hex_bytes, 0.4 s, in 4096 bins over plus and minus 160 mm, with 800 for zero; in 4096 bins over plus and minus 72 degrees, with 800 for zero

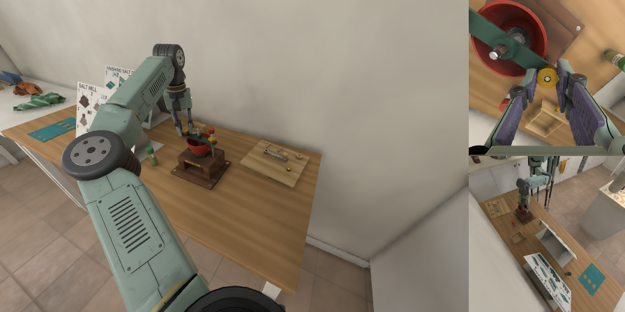R -188 357 583, 1 100 1, -99 1 -17, 25. Base. Camera 534, 0 65 76, 100 0 0

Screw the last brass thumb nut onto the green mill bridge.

7FD8058027FE7FE7B3B00800800800
